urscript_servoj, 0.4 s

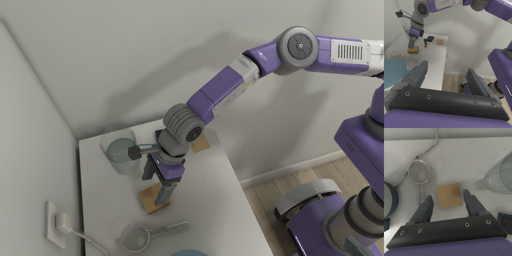R joints 15 68 33 52 121 -46 11, 720 -165 76, 46 10 -88, 21 -98 0, 73. L joints 12 30 -6 97 47 75 47, 466 134 231, 2 -90 -43, -100 1 -6, 94. Torso joints 250. Camera 696 192 736, -15 -61 -78, -95 30 -4
servoj([0.2533, 1.1829, 0.5809, 0.9094, 2.1195, -0.8038, 0.1870]) # right
rq_move(57) # right
servoj([0.2156, 0.5252, -0.1058, 1.6909, 0.8196, 1.3161, 0.8218]) # left
rq_move(0) # left
set_torso([0.250])

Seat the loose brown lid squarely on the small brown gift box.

servoj([0.2987, 0.9685, 0.6100, 1.1464, 2.1365, -0.8297, 0.2666]) # right
rq_move(0) # right
servoj([0.2158, 0.5266, -0.1059, 1.6892, 0.8195, 1.3164, 0.8222]) # left
